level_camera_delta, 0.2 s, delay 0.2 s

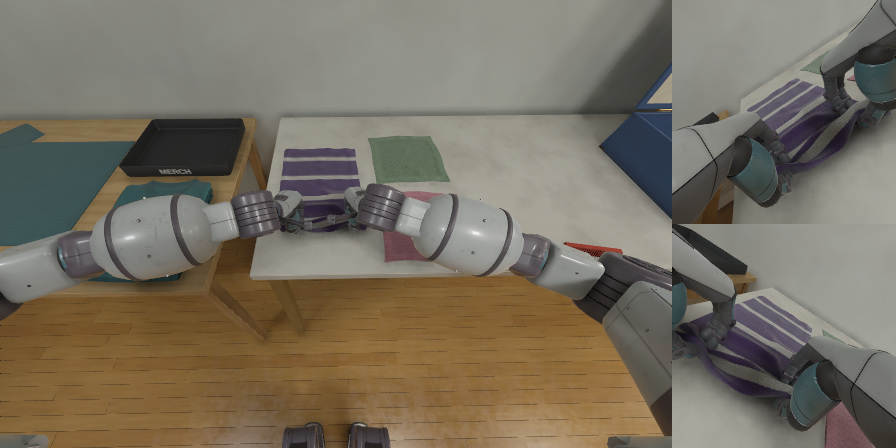R 48 603 442, -6 100 5, -7 -5 100, 17, tips 22 43 151, 30 78 153, 6 83 153. L -117 601 426, 6 100 5, -6 6 -100, 13, tips 24 -48 148, 30 -77 151, 6 -85 152. Base. Head 0 54. Camera 624, 0 81 58, 100 0 0

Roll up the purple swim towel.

R501501496500500500514t499489503i500506501m500500501 L500500496500500500494t499500502i500504501m500506500 B500500500 E500501
